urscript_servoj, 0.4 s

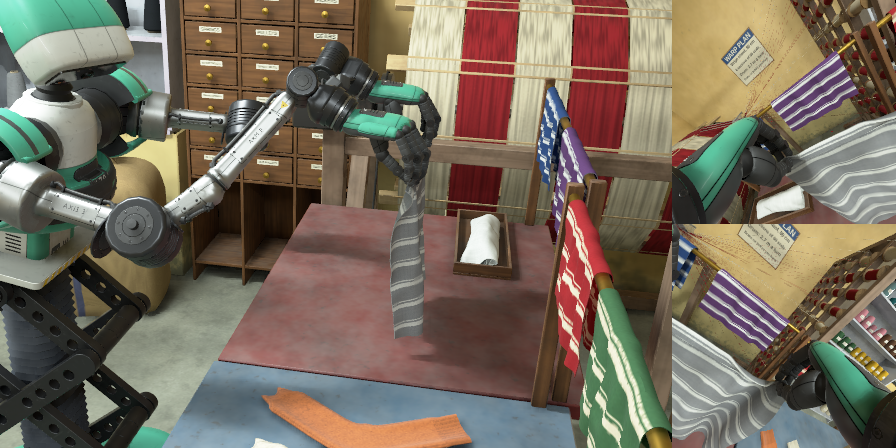R joints 83 11 -36 76 13 -81 34, 725 -92 1138, 42 -2 -90, 90 -5 43, 0, tips 14 43 122, 21 56 125, 4 56 125, -13 52 122, -28 54 109. L joints 88 18 -45 75 21 -80 39, 729 117 1137, 41 5 -91, -91 -8 -41, 0, tips 15 -42 122, 21 -56 125, 4 -57 124, -12 -52 122, -28 -54 109. Torso joints 210. Base. Camera 796 -1200 1513, -15 91 -39, 98 18 3
servoj([1.4545, 0.1848, -0.6282, 1.3291, 0.2309, -1.4198, 0.5865]) # right
rq_move(255) # right
set_thumb([0.014, 0.043, 0.122]) # right
set_index([0.021, 0.056, 0.125]) # right
set_middle([0.004, 0.056, 0.125]) # right
set_ring([-0.013, 0.052, 0.122]) # right
set_little([-0.028, 0.054, 0.109]) # right
servoj([1.5444, 0.3093, -0.7885, 1.3173, 0.3705, -1.4006, 0.6875]) # left
rq_move(255) # left
set_thumb([0.015, -0.042, 0.122]) # left
set_index([0.021, -0.056, 0.125]) # left
set_middle([0.004, -0.057, 0.124]) # left
set_ring([-0.012, -0.052, 0.122]) # left
set_little([-0.028, -0.054, 0.109]) # left
set_torso([0.210])
set_base([0.000, 0.000, 0.0000])

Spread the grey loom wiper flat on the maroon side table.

servoj([1.4971, 0.2037, -0.6895, 1.2538, 0.2698, -1.3453, 0.6097]) # right
set_thumb([0.016, 0.048, 0.120]) # right
set_index([0.021, 0.051, 0.123]) # right
set_middle([0.005, 0.054, 0.123]) # right
set_ring([-0.013, 0.053, 0.122]) # right
set_little([-0.028, 0.055, 0.109]) # right
servoj([1.5445, 0.2953, -0.7959, 1.2575, 0.3593, -1.3328, 0.6750]) # left
rq_move(254) # left
set_thumb([0.016, -0.047, 0.121]) # left
set_index([0.020, -0.052, 0.124]) # left
set_middle([0.004, -0.056, 0.124]) # left
set_little([-0.027, -0.055, 0.109]) # left
set_base([0.000, 0.000, 0.0001])
